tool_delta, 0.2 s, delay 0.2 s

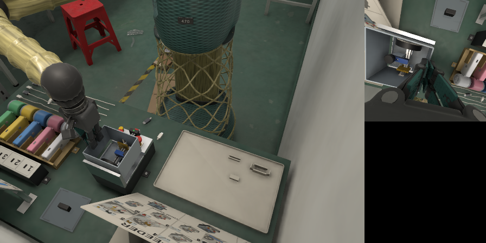R -285 645 436, 1 100 -1, -91 1 41, 2. Base. Camera 815, -3 79 61, 100 4 0

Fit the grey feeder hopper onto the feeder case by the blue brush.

R500501526500500500498 B500500500
